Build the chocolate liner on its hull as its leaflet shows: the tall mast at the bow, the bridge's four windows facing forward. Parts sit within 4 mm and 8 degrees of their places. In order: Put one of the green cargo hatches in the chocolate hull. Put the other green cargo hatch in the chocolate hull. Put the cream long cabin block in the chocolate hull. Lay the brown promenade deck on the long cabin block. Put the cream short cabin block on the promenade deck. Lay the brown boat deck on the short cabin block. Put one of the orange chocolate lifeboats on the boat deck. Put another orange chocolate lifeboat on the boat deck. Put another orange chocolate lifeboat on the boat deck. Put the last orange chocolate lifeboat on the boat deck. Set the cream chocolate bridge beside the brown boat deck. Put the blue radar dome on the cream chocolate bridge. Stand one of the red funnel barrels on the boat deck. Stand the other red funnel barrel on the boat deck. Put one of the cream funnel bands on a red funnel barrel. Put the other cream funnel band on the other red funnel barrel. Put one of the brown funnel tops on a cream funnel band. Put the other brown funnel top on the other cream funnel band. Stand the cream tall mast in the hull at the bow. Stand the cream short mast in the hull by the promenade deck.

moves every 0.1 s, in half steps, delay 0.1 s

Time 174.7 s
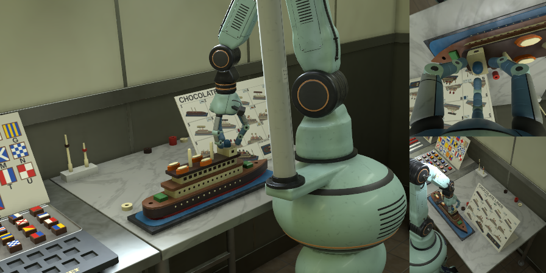C517 R511608593498600505400497509046t500470647i527516647m473515646e558474567

R488462505500502500500
R469460511500504500500
R439472523500506498500
R414488535501508496500
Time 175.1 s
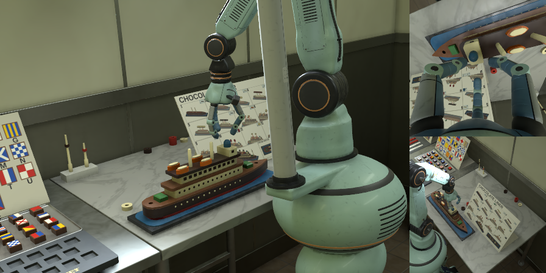C517 R507600595498600505401497511046t500470647i527516647m473515646e562473564

R400504542502512492500
R397516544504514493500
R401530544506514493500
R415548546506514493500
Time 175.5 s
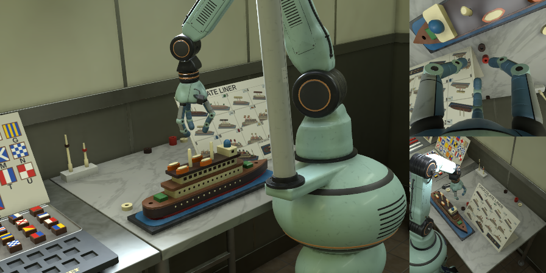C517 R485601604504600507402503521046t500470647i527516647m473515646e544478573

R434572546506514493500
R459588544506514493500
R485592536505512495500
R502586527505510497500
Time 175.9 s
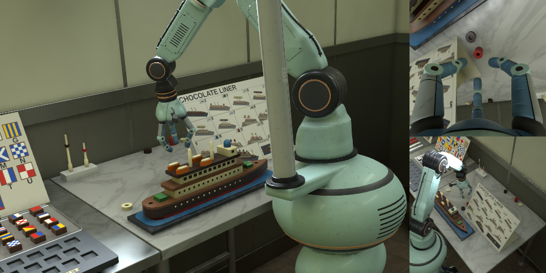C517 R473620615513599510406509532046t500470647i527516647m473515646e519494584

R510566519
R511550513502504500500
R508536508
R507526504
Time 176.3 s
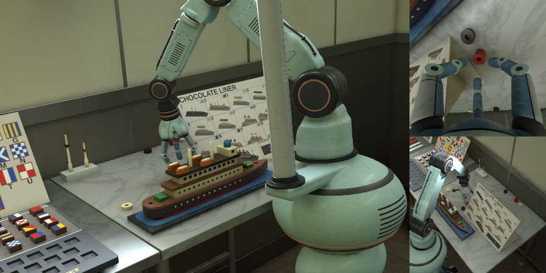C517 R475632618514598511407509536046t500470647i527516647m473515646e514500589

R504514501
R502504500
hold
hold
hold
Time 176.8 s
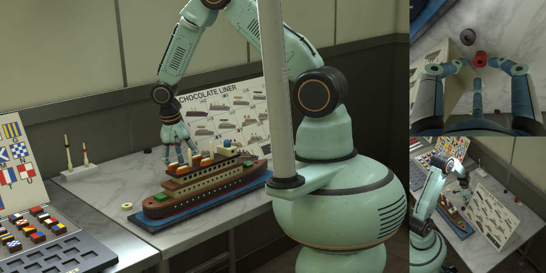C517 R475634618513599511407509536046t500470647i527516647m473515646e513501589

R500506500502500500500
R498512501
R498522501
R500528500
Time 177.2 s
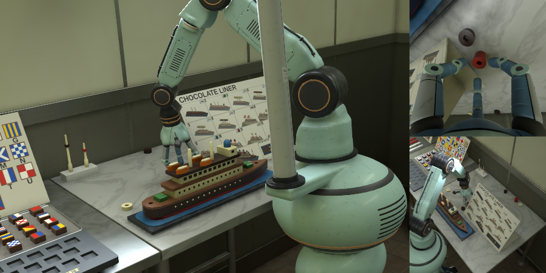C517 R475637619513598512407508536046t500470647i527516647m473515646e511503590

R500526500
R500522500
R500514500
R500508500
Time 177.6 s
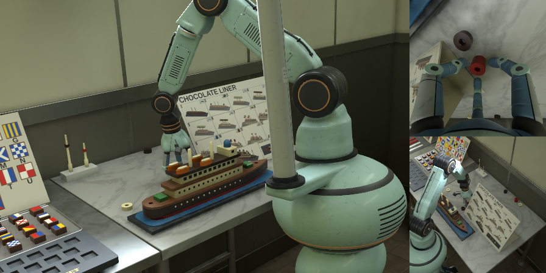C517 R475641619513598512407508536046t500470647i527516647m473515646e509506591

R500504500
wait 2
Rt500505500i496497500m504498500
hold
Rt500505500i496497500
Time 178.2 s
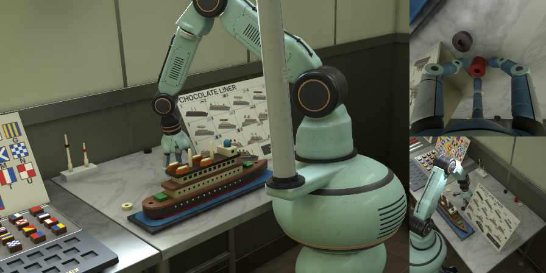C517 R475642619513598512407508536045t500470647i526516647m473515646e509506591

Rt500505500i495497500m504498500
Rt500505500i495498500m504498500
Rt500505500i495498500m504498500
Rt500505500i495497500m504498500
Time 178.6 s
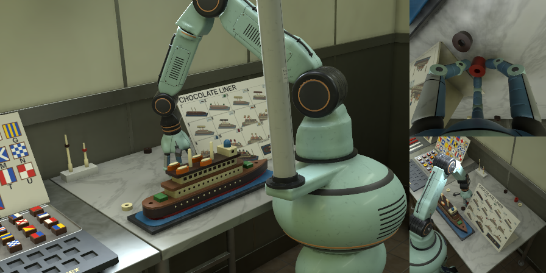C517 R475642619513598512407508536032t500477647i521512647m478512646e509506591

Rt500501500i499499500m501500500
Rt500504498i494496497m505497498
Rt500508496i489494494m511494495
Rt500511495i486492492m514492493
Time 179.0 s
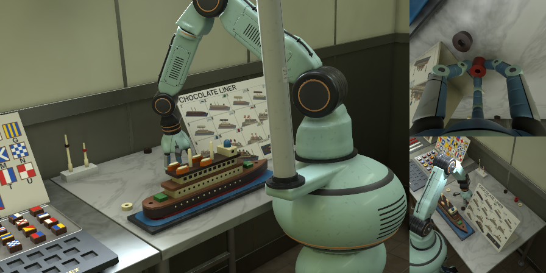C517 R475642619513598512407508536027t500480646i518511647m480512646e509506591

Ri487492493
R500492500
R499478498
R496454493
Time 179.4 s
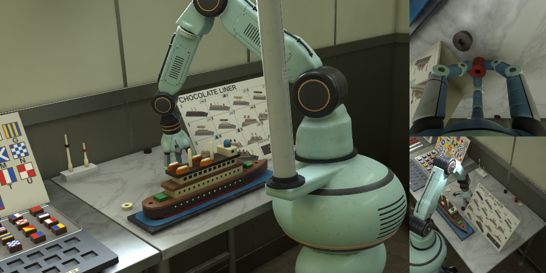C517 R475640618513598512407508536026t500480646i518511646m480511646e510505591

R490426483
R488406471
R491394459
R496392448
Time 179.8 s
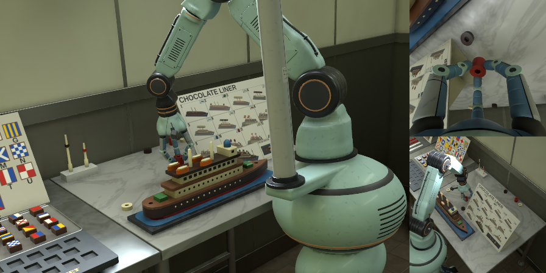C517 R473623614513598512407508536026t500480646i518511646m480511646e516497585

R501396434
R511408420
R520422408
R528438400
